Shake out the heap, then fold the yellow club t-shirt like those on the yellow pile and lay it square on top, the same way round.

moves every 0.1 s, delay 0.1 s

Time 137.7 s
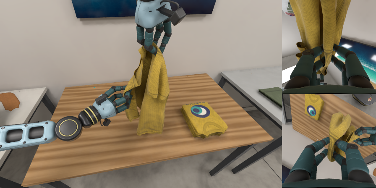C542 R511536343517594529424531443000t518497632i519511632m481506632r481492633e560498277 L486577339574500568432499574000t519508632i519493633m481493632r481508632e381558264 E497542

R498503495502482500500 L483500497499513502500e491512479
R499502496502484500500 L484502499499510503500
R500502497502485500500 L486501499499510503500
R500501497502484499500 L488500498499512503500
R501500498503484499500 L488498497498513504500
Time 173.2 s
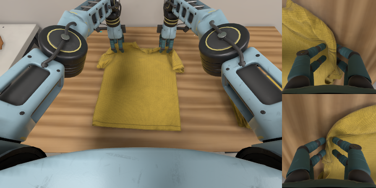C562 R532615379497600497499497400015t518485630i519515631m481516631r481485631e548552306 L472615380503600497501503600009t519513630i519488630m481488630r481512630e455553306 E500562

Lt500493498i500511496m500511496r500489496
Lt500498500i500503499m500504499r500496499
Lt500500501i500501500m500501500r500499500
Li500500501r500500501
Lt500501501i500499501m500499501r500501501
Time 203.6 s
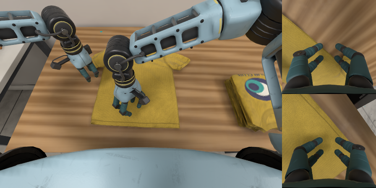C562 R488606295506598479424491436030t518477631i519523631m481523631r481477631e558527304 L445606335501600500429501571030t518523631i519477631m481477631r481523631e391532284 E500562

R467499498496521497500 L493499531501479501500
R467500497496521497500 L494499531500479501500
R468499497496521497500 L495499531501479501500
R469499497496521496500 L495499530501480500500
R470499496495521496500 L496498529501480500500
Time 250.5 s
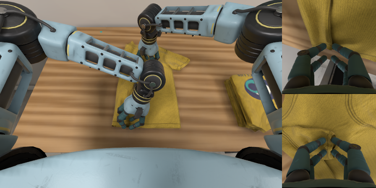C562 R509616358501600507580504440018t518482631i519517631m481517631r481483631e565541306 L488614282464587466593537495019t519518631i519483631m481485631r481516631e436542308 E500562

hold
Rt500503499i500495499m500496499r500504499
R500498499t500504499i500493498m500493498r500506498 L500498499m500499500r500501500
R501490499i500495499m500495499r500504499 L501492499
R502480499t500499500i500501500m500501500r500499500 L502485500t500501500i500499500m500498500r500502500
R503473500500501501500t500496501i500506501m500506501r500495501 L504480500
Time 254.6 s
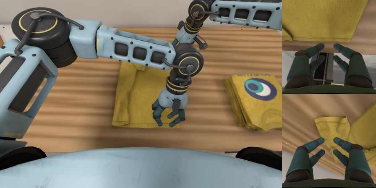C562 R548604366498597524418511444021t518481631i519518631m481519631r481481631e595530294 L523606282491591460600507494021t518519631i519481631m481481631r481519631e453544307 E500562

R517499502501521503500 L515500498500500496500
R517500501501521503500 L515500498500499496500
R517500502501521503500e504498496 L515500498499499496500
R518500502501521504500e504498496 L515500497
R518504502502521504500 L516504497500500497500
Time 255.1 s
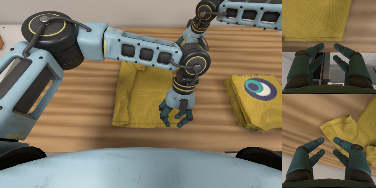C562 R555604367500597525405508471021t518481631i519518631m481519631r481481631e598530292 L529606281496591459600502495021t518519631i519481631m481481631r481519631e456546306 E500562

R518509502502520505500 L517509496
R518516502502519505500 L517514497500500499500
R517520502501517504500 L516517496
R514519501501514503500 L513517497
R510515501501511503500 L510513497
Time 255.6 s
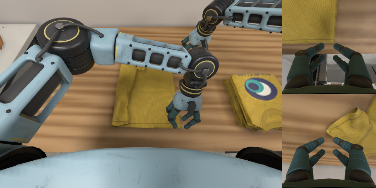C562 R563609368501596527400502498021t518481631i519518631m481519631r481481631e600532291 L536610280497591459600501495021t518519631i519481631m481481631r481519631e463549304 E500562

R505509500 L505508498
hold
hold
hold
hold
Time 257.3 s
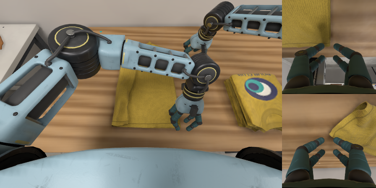C562 R565613368501596528400499505021t518481631i519518631m481519631r481481631e600533291 L538614280497591459600501495021t518519631i519481631m481481631r481519631e465550304 E500562

R498506499 L501504499501500499500
R497506498 L500504499
R497506498 L500504498
R498506498 L500504499
hold
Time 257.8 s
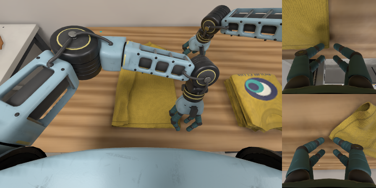C562 R564616368502596528400500506021t518481631i519518631m481519631r481481631e600534292 L539615280498591460600500495021t518519631i519481631m481481631r481519631e465551303 E500562

R499502499 L500501499
hold
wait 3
L499500499
R499500499 L499501499
R499501499
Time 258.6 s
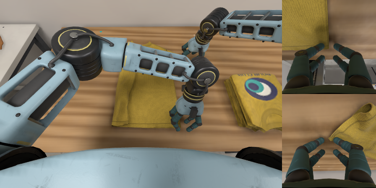C562 R564617368502596528400500506021t518481631i519518631m481519631r481481631e600535292 L539616280498591460600500495021t518519631i519481631m481481631r481519631e465551303 E500562

R499502500
R499502500 L499501498
R499502500t500505500i500496500m500496500r500504500 Lt500496500i500505500m500506500r500494500
R499502500 L498500499
R498502500t500505500i500497501r500505500 L497500500t500496500r500494500
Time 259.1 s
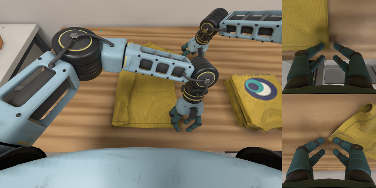C562 R564617369502596528400500506018t518483631i519517630m481518631r481482631e599535293 L539616280498592460600500495018t518517631i519483631m481483631r481517631e465552304 E500562

R497502499t500505500i500496500m500496500r500505500 L497500500t500496500i500505500m500506500r500494500
R496502499t500505500i500496500m500496500r500505500 L496500500t500496500i500505500m500506500r500494500
R496502499t500505500i500496500m500496500r500505500 Lt500496500i500505500m500506500r500494500
R496502499t500505500i500496500m500496500r500505500 L496500499t500496500i500505500m500506499r500494499
R496501499t500505500m500496500r500505500 L496500499t500495500i500505500m500506499r500494499
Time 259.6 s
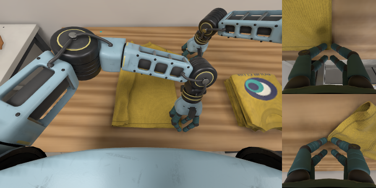C562 R563617369502596528400500506006t518489631i519512631m481512631r481489631e599535293 L538616280498592460600500495006t518511631i519489631m481491631r481509631e464551304 E500562

R496502499t500505500i500496500m500496500r500505500 L496500499i500505500m500506500r500494500
R496502499t501505500i500501500m500496500r500505500 L496501499t500495500i500505500
R496502499t501506499m500496500r500505500 Lt500495500i500505500m500506499r500494499
Rt501506499m500496500r500505500 L497501499t500495500i500505500
R497502499t500506500m500499500r500506500 Lt500494499i500505499r500494498
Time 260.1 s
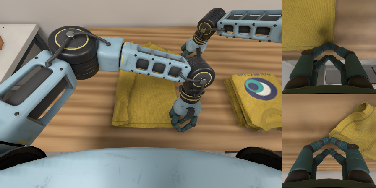C562 R562617369502596528400500506000t518495631i519511631m481508631r481494632e598535293 L537616280498592460600500495000t518507632i519494631m481494633r481506633e463551304 E500562

Rt500510495i500485494m500485493r500515492 Lt500497499i500503499
Rt500519488i500470483m500470481r500529480 Lt500487493i500517490m500521489r500479489
Rt500526481i500459472m500460470r500538468 Lt500478486i500531479m500534477r500466477
L499501500t500472481i500538470m500541467r500459467
Ri500461473m500462471r500536470
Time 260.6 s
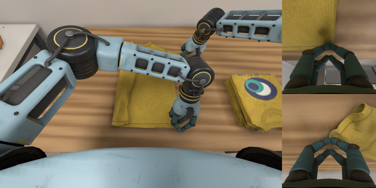C562 R561617369502596527400500506000t518497631i519511631m481507631r481497631e598535294 L537616280498592460600500495000t518505631i519495631m481495632r481505632e463551305 E500562

R500501499t501523484
Rt501521486i500467477m500465474r500533473
Rt500523484i500464474m500462471r500536470
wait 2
R499498499 L499498499
R499495499 L498495499
R498492499 L498492499
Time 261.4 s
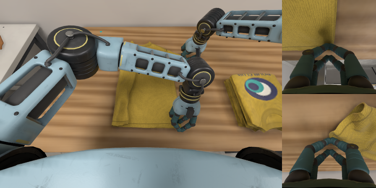C562 R561617369502596527400500506000t518499630i519509630m481507631r481497631e598535293 L537616280498592460600500495000t518504631i519495631m481496632r481505632e463551304 E500562

R498490499t501519488i500470481m500468478r500530477 L498490499t501479487i500532478m500534475r500466475
R497489499t501513493i500478488m500476486r500523485 L497490499t501483490i500525484m500528482r500472482
R497490499t500510495i500482492m500480490r500519489 L497491499t500481489i500529481m500531479r500469479
R498493499t500512494i500479490m500478488r500521487 L498493499t500478487i500532478m500534475r500465475
Rt500515492i500476487m500474485r500525484 Lt500491496i500515493m500515492r500485492
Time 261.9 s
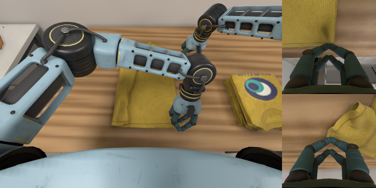C562 R561613369502596528400500506000t518499630i519509631m481507632r481497631e598533293 L536612280498592460600500495000t518504631i519495631m481495632r481505632e462549305 E500562

R499498499t500517489i500472483m500471481r500528480 Lt500490495m500515491r500485491
Rt500515490i500473484m500471482r500526482 Lt500491496m500514492
Rt500517489i500470481m500469479r500529479 Lt500492496i500513494m500512493r500487493
Rt500522484i500463473m500462471r500535470 Lt500493496i500512493r500488493
Rt500519487i500467477m500466475r500532475 Lt500496498i500508496m500508496r500492496
Rt500513491i500476485m500474483r500524483 Lt500498499i500503498m500503498r500497498
Rt500506496i500485492m500483490r500514490 Lt500497498i500505497m500504497r500495497
Rt500500499i500495497m500493496r500505496 Lt500497498m500505497r500495497
R498499499t500498500i500498498m500497497r500502497 L498500499t500499499i500504498m500504498r500496498
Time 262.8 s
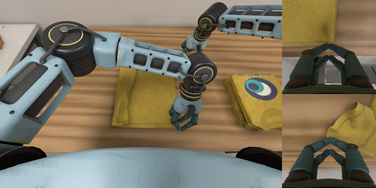C562 R561613369502596528400500506000t518497629i519508630m481506631r481496631e598533293 L536612280498591460600500495000t518506631i519494631m481494631r481506631e462549305 E500562

R497499499t500492501i500504500m500504499r500495499 L497500499t500505500i500497499m500497499r500504499
R496498498t500485501i500511501m500512500r500486500 L495500500t500512500i500488500m500488500r500512500
R496498498t500483501i500514501m500515501r500483501 L494500500t500514500i500485500m500485500r500515500
R495497498t500488501i500511501r500486501 L493500500m500488500r500512500
R495498498500499500500t500495500i500505500m500507500r500493500 L494500500t500505500i500493500
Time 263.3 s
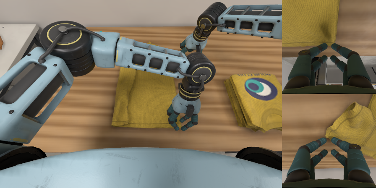C562 R560613369502596528400500506021t518481631i519518631m481518631r481483631e598533293 L535612280498591460600500495018t518518631i519483631m481483631r481517631e460549305 E500562

R495498498i500501500m500502500r500498500 L495500500i500498500m500498500r500502500
Rt500501500m500499500r500501500 L496500500
Ri500499500 Lt500499500r500499500
Li500501500m500501500
Rt500501500m500499500r500501500
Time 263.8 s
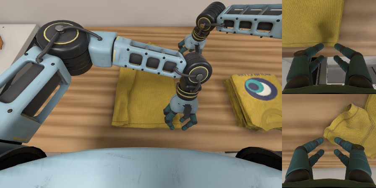C562 R559612368501596528400500505025t518479631i519520631m481521631r481479631e598533293 L534612280498591460600500495024t518520631i519480631m481480631r481520631e459549305 E500562

Lt500499500i500501500r500499500
Lm500501500
Rt500501500i500499500m500499500r500501500
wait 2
R500501499 L499502499
R500503499 L499503499
R500505499 L499505499500501500500
R499506499 L500505499
R499506499 L500505499
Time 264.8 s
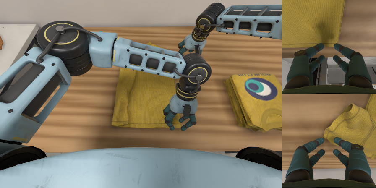C562 R559614368501596527400500505022t518481631i519519631m481519631r481481631e598534293 L534614280498591460600500494022t518519631i519480631m481481631r481519631e460550305 E500562

R499505499 L499505499
R499505499 L499505499
R499505499 L499505498
hold
R500501499500501500500 L499502499
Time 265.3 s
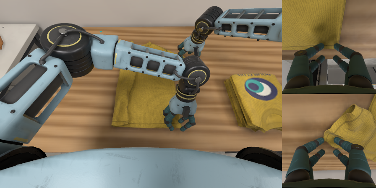C562 R559616368501596527400500505022t518481631i519519631m481519631r481481631e597535294 L534616280497591459600500494022t518519631i519480631m481481631r481519631e460551305 E500562

R500500499
hold
hold
R499500499 L499500499499500500500
R499501499
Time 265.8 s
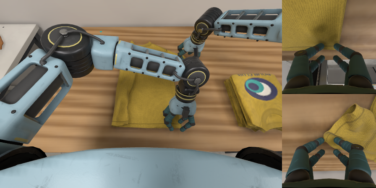C562 R559617368502596527400500506022t518481631i519519631m481519631r481481631e597535294 L534616280497591459600500494022t518519631i519481631m481481631r481519631e460551305 E500562

R499501500 L499501498
R499502500
R499502500
L499501499
Ri500500501
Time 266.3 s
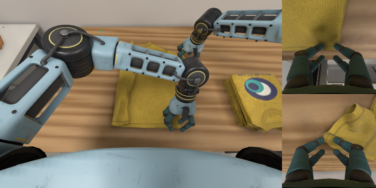C562 R559617369501596527400500506022t518481631i519519631m481519631r481481631e597535294 L534617280497591459600500494022t518519631i519481631m481481631r481519631e460551306 E500562

L500502499
Rt500505500i500496501m500495500r500504500 Lt500495500i500504500m500505500r500495500
R499502500 L498501499
R498502500i500496500r500504500 Lr500495500
Rt500505500i500495500m500495500r500504500 L497502499t500495500i500504500m500505500r500495500
R498502500t500505500m500495500r500504500 L497502499t500495500m500505500r500495500
R497502499i500496500r500504500 L497502499t500495500i500504501r500495500
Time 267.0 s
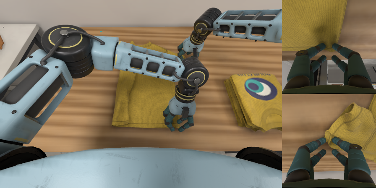C562 R558617369501596527400499506011t518487631i519514631m481514631r481485631e597535295 L533617280497591459600500494013t518514631i519484631m481486631r481513631e460551306 E500562

R497502499t500505500i500496500m500495500r500504500 L496501500t500495500m500505500r500495500
R497502499t500505500m500495500r500504500 L496501500t500495500i500504500m500505500r500495500
R497502499t500505500i500496501m500495500r500504500 L496502500t500495500i500505500m500505500r500495500
R497502499t500505500m500495500r500504500 L497502499t500495500i500505500m500505500r500495500
R497502499t500505500i500496500m500495500r500505500 L497502499t501495500m500505500r500495500
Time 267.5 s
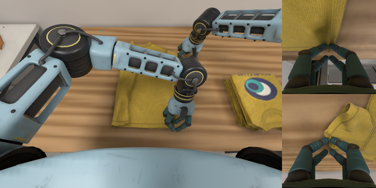C562 R558617369501596527400500506001t518493631i519510631m481507631r481491631e596535295 L532617280497591459600500494002t518507631i519489631m481493631r481507631e459551306 E500562

Rt500506499i500495500m500495500 Lt501494500i500505500m500506500r500494500
Rt501502499i500494500m500494500r500505500 L498502500500500500500t501498499i500501500m500507499r500493499
Ri500499499r500506499 L498502500t500488494i500516493m500517491r500483491
Ri500499499r500507499 Lt500478487i500531482m500531479r500469479
Rt500508497i500492496m500490495r500509496 Lt500471481i500540471m500540467r500460467
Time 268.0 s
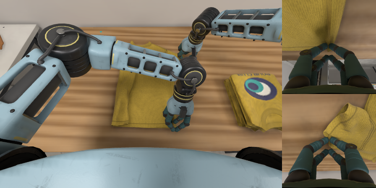C562 R557617369501596527400500506000t518492632i519509632m481505633r481492633e596535295 L532616280498591459600500494000t518506632i519490632m481494632r481505633e458551306 E500562

R499502499t500517491i500477488m500475485r500524486 Lm500539468
Rt500526484i500465476m500464471r500536473
Rt500528482i500461471m500461467r500539469
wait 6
R498498499 L498500499500500499500
R496493499 L497498499500500498500
R493487500501500499500 L495496500500500497500
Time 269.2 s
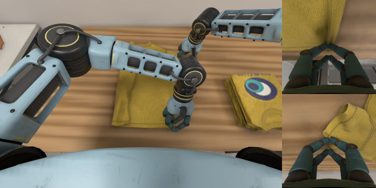C562 R557617369501596527400500506000t518493631i519508631m481503632r481494632e596535295 L532616280498591459600500494000t518506632i519490631m481495632r481505632e458551306 E500562

R490480500501499498500t500526484i500464475m500464472r500535473 L494493500501500496500
R487476499502499498500t500521489i500471483m500471480r500528481 L493491499501500495500t501476485i500534478m500533476r500467476
R485473499t500515493i500479490m500479488r500520489 L492489499501499495500t501481490i500526486m500525484r500475484
R483473499501500498500 L492489499501499495500t500484492i500522489m500521488r500479488
R482474500501500498500 L491490499500500495500
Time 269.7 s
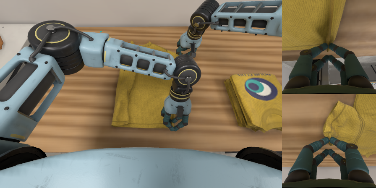C562 R553609369503596529400502505000t518493632i519509631m481503632r481493632e594531295 L530613280503592460600494494000t518506632i519490632m481495632r481505632e452549307 E500562

R481474500501500498500r500521488 L491490499500500494500
R480475499502500498500 L491491500500500494500
R478475499 L490491500501500494500
R477477499501500498500 L490491499501500494500
R475478500501500498500 L490491499501500494500
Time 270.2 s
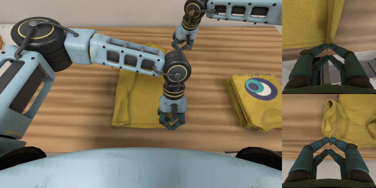C562 R545599369506595531400504505000t518493632i519509631m481504632r481493632e590526296 L526610280511591461599486495000t518506632i519490632m481495632r481505632e444548308 E500562

R475480500501500498500 L489492499500500494500
R473482500502500498500 L489494499500500494500
R472484500 L488495499500500494500
R471486500502500498500 L488495499501500494500
R470488499e475493506 L487495500501500494500
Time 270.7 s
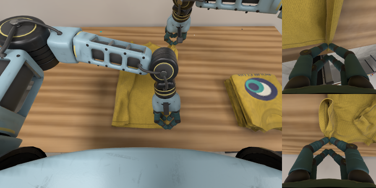C562 R535591370508594532400507506000t518493632i519509631m481504632r481493632e582523298 L523607280519590461597478495000t518506632i519490632m481495632r481505632e436548308 E500562

R469490500502499498500 L487496500501500494500
R468493500 L487498499501500493500
R468497500502500498500 L487499499501499493500
R468500499 L487501499501499493500
R468503499502500498500 L487502499500500494500
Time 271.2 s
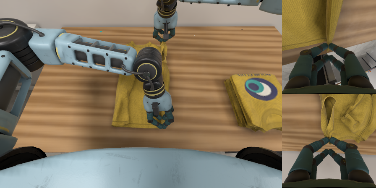C562 R523588370511593534401509505000t518493632i519509631m481504632r481493632e571522301 L518606281527589463595469495000t518506632i519490632m481495632r481505632e426549306 E500562

R468505500 L487502499500500494500
R469507500502499498500 L488503499500500494500
R471509500 L489504500501500493500
R472512500502500498500 L489505500501499493500
R473514500502500498500 L489506499501499493500
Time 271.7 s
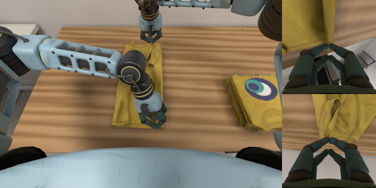C562 R510591371513593536401512505000t518493632i519509631m481504632r481493632e560525303 L513607281535586463592460495000t518506632i519490632m481495632r481505632e417552304 E500562

R474517500502500498500 L489507499501499494500
R475519500 L490508499501500494500
R477521499502499498500 L491509500501500494500
R479522499 L492509499501500494500
R481524499502499498500 L492509499501499494500
